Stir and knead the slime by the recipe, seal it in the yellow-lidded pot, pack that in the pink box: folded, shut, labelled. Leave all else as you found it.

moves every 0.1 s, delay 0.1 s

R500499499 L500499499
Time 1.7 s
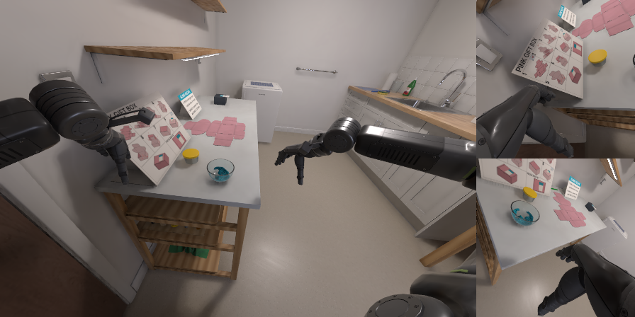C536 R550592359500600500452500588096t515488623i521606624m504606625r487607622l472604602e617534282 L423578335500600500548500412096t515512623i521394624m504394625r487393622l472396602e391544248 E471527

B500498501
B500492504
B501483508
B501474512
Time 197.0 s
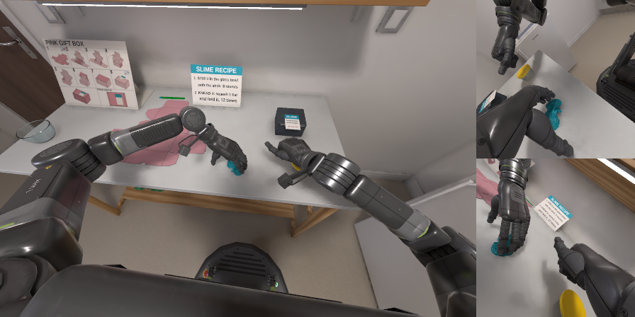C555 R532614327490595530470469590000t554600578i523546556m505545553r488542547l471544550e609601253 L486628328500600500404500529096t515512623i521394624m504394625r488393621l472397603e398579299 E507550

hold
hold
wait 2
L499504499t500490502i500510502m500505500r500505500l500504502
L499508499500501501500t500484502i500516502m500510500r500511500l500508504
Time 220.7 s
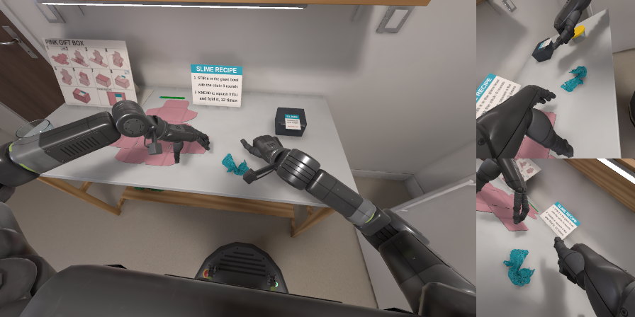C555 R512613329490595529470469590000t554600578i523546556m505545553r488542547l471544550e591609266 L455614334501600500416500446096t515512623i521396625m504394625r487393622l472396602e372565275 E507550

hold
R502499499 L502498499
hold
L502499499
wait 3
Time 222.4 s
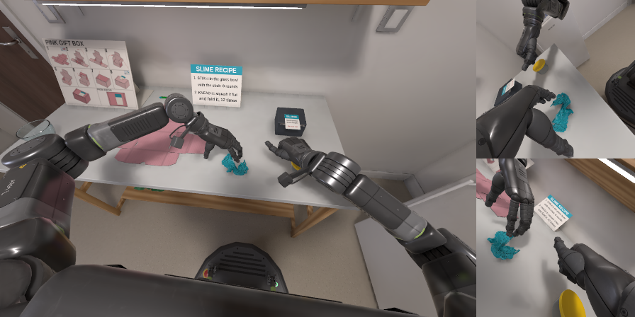C555 R532614327490595530471469590000t554600578i523546556m505545553r488542547l471544550e608603253 L484617331499600500401499513096t515512623i521396625m504394625r487393622l472396602e392573297 E507550

L517523497500513499500
L506527498e507511501
L500519499501500500500
L499507499
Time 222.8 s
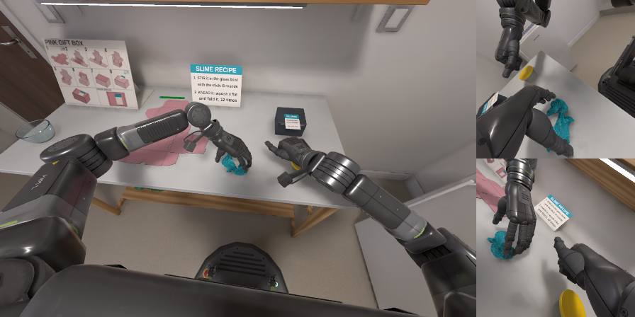C555 R532613327491595529471469591000t554600578i523546556m505545553r488542547l471544550e608603253 L490627330500600500404500529096t515512623i521396625m504394625r487393622l472396602e402578301 E507550

hold
hold
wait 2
R499499499 L499499500
L498499500
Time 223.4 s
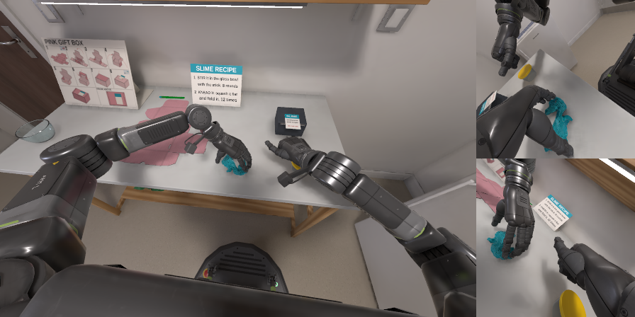C555 R532613327491595529471469590000t554600578i523546556m505545553r488542547l471544550e608603253 L490627330500600500404500529096t515512623i521396625m504394625r487393622l472396602e402578301 E507550

R499499499
hold
hold
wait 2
L501503498t500491502i500504501m500505500r500504500l500503502
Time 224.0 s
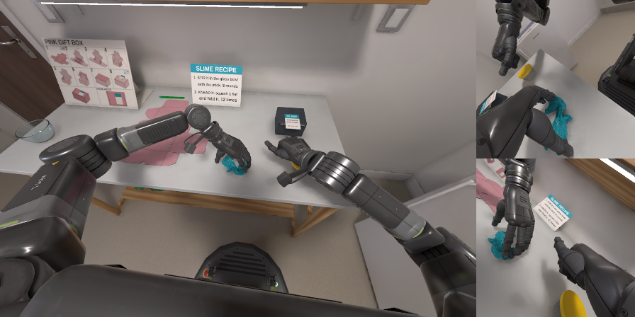C555 R532613327491595529471469590000t554600578i523546556m505545553r488542547l471544550e608603253 L490627330500600500404500529096t515512623i521396625m504394625r487393622l472396602e401578301 E507550

L501507498500501499500t500485502i500510501m500510500r500510500l500507504
L501507498t500484501i500510500m500512500r500511500l500508504
L500502499500500500500t500489500i500507499m500512500r500511500l500508504
Lt500491500i500508499m500512500r500511500l500509504
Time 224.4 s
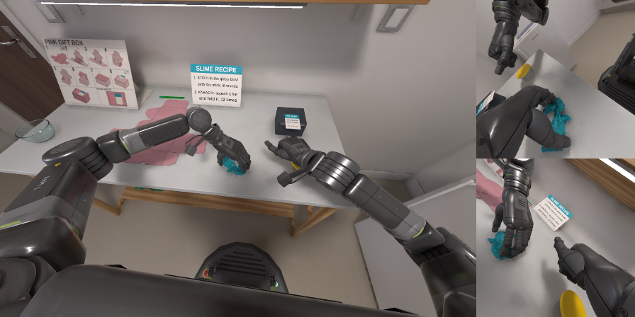C555 R532613327491595529471469590000t554600578i523546556m505545553r488542547l471544550e608603253 L490630330500600500404500529075t515496625i521407626m504405625r488405622l472404607e402579301 E507550

Lt500488500i500511500m500512500r500511500l500508503
Lt500487500i500512500m500512500r500511500l500510502
Lt500489500i500512500m500512500r500511500l500512500
Lt500491500i500512500m500512500r500512500l500511500
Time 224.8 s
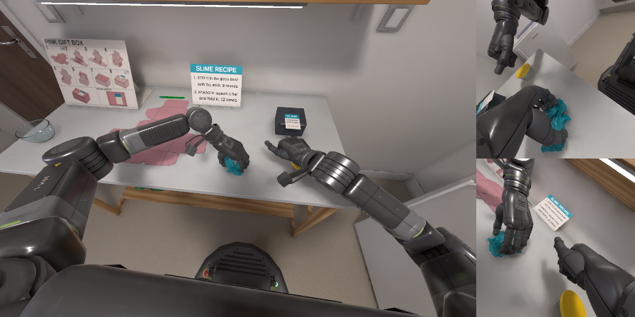C555 R532613327491595529471469590000t554600578i523546556m505545553r488542547l471544550e608603253 L490630330500600500404500529048t515483625i521420626m504419626r488419622l472417610e402579301 E507550

Lt500492500i500512500m500512500r500512500l500510499
Lt501492498i500505499m500503499r500506500
Lt502480494i500511497m500506498r500506500l500507500
Lt502472490i499515496m500508497r500505500l500506500
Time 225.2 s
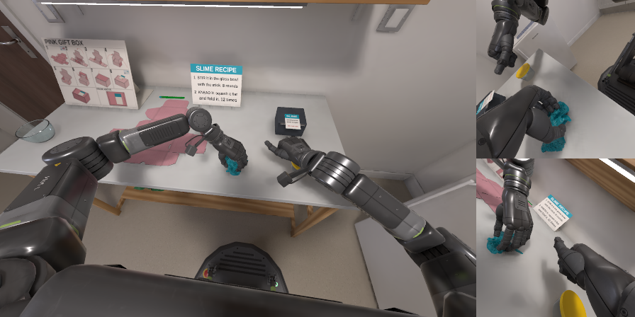C555 R532613327491595529471469590000t554600578i523546556m505545553r488542547l471544550e608603253 L490630330500600500404500529028t516472623i521431625m504428625r488429622l472427609e402579301 E507550

Lt502476492
Lt501486495m500507499r500504499l500503500
Lt500497500i500505499r500504500l500504500
Lt499503503i500502500m500503501r500504500l500504500
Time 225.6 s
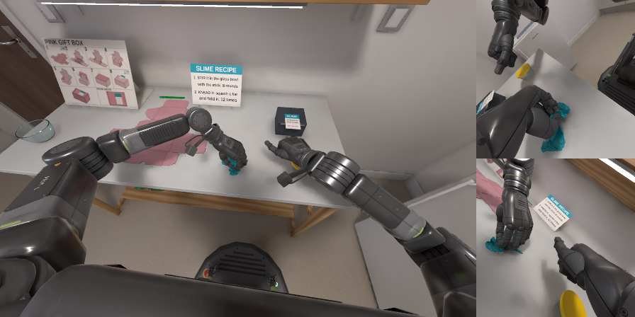C555 R532613327491595529471469590000t554600578i523546556m505545553r488542547l471544550e608603253 L490630330500600500404500529003t517455618i520439623m504435624r488435622l472433609e402579301 E507550

Lt499506504i501501501r500504500l500504500
Lt499507503i500500501r500503500l500503500
Lr500503500l500504500
Lt500505501r500503500
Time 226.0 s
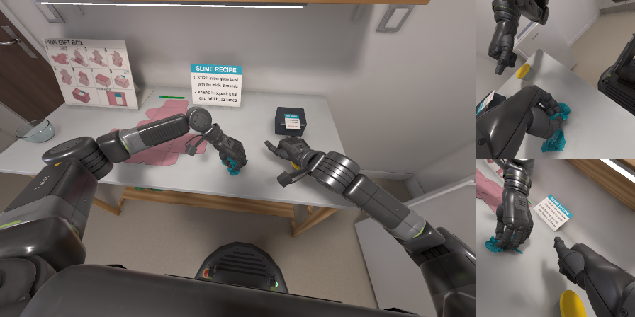C555 R532613327491595529471469590000t554600578i523546556m505545553r488542547l471544550e608603253 L490629330500600500404500529008t516461622i521439624m504436625r488439622l473437609e402579301 E507550

Lt500504501i500499500m500501500
Lt500504502
Li501498501
Lt500503501
hold
Lt499509502i500492502m500493502r499492502l499493502
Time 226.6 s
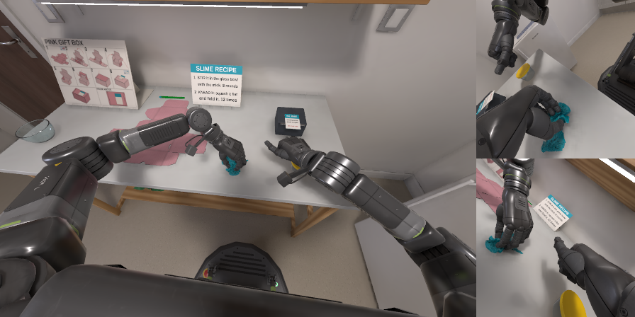C555 R532613327491595529471469590000t554600578i523546556m505545553r488542547l471544550e608603253 L490630330500600500404500529015t515467624i521438625m504436625r488442622l473439609e402579301 E507550

Lt499527503i500477503m500480504r499473503l496476501
Lt500540500i500462500m500464502r500456500l499463496
Lt501534498i500466498m500468500r501467499l499469494
Lt501522496i500470493m501474497r501481498l502480492
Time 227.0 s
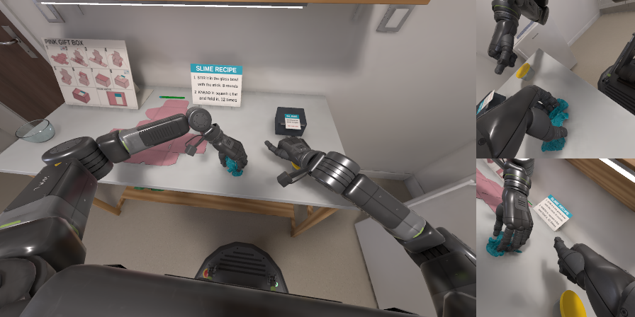C555 R532613327491595529471469590000t554600578i523546556m505545553r488542547l471544550e608603253 L490629330500600500404500529057t515490627i521418628m504419628r487417625l469417611e402579301 E507550

Li500481493m501478495r500490498l502490495
Li500495498m501482495
L500498499i500501500m500494498
L497483499m499505501
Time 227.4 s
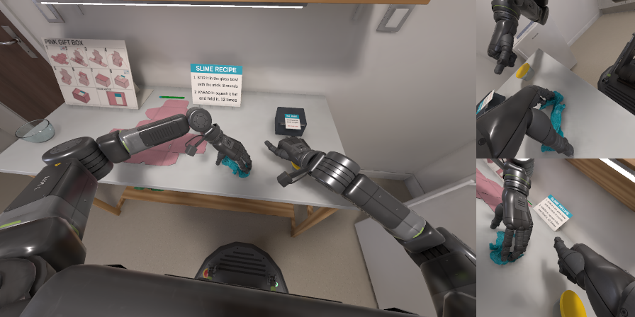C555 R532613327491595529471469590000t554600578i523546556m505545553r488542547l471544550e608603253 L490630330500600500404500529096t515512623i521392623m505385623r487394622l472397603e402579301 E507550

R498499499 L494464500500498500500m499509502
R481504502 L484463501500489500500i500497499m500506502
R459511505 L473477502500479500500m500503501
R445516508e454521525 L463488504500472500500
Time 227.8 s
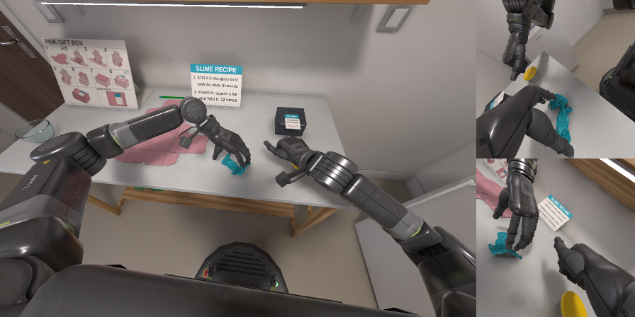C555 R527615328490595529471469591000t554600578i523546556m505545553r488542547l471544550e600607258 L485619330500600500402500519096t515512623i521397625m504393625r487393622l472396602e394574298 E507550

R442516509e451518524 L459492504500470500500
R443516509 L459493503500470500500
R444516508 L460494503500470500500
R446517508 L461493504500470500500
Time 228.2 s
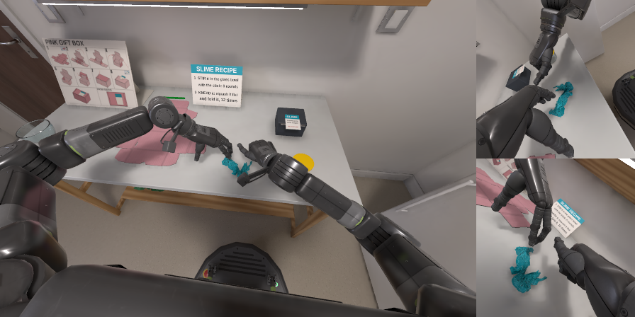C555 R504623332491595529471470591000t554600578i523546556m505545553r488542547l471544550e580615266 L469616332500600500403500477096t516512623i521395625m504393625r487393622l472396602e379569285 E507550

R450519508501499500500 L462493504500471500500
R466525505e473506502 L474495502500480500500
R483531502e489507495 L489497500
R497528500
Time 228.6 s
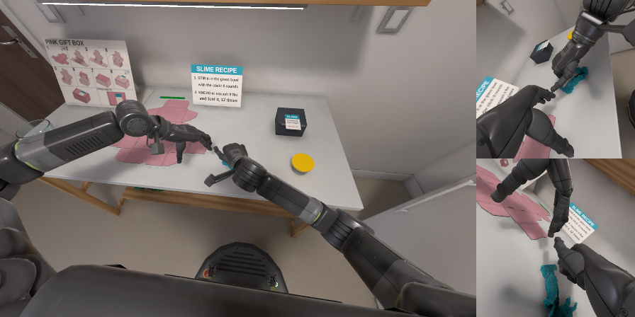C555 R487630335491595529470469590000t554600578i523546556m505545553r488542547l471544550e568617269 L457614334501600500416501446096t516512623i521395625m504393625r487393622l472396602e373565276 E507550

R502520500
R502514500
R501512499
R501509499
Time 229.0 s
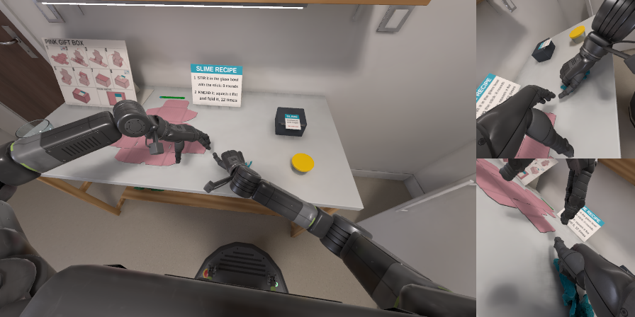C555 R485640335491595530470469590000t554600578i523546556m505545553r488542547l471544550e567620265 L456613334500600500416500446096t516512623i521395625m504393625r487393622l472396602e372565276 E507550

hold
hold
R502504499
R502488499
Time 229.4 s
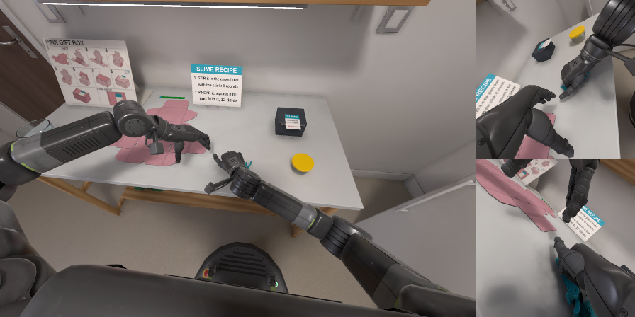C555 R485641335490595530470468590000t554600578i523546556m505545553r488542547l471544550e568620265 L456614334500600500416500446096t516512623i521395625m504393625r487393622l472396602e373565276 E507550

R504467498e501492512
R514455497e509488513
R527458494e520489508
R540466491e531490500
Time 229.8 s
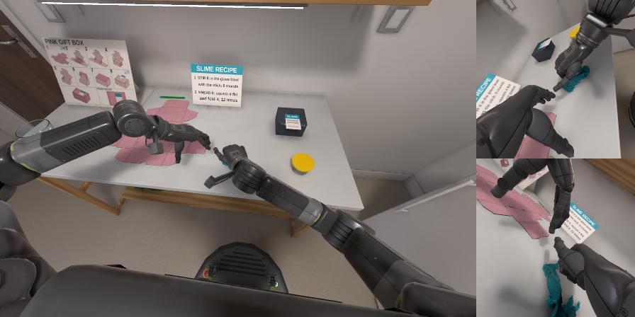C555 R491626334491595530470469590000t554600578i523546556m505545553r488542547l471544550e572616269 L456614334500600500416500446096t516512623i521395625m504393625r487393622l472396602e373565276 E507550

R546472490e537490495
R549473490e541488492
R547475489e540486491
R533482492
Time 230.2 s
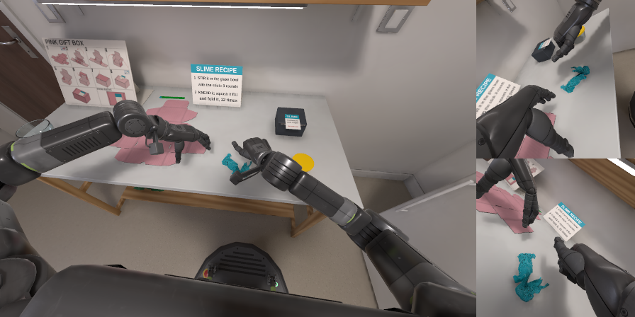C555 R510615330490595530470468590000t554600578i523546556m505545553r488542547l471544550e588611266 L456614334500600500416500446096t516512623i521395625m504393625r487393622l472396602e372565276 E507550

R515492496
hold
hold
hold
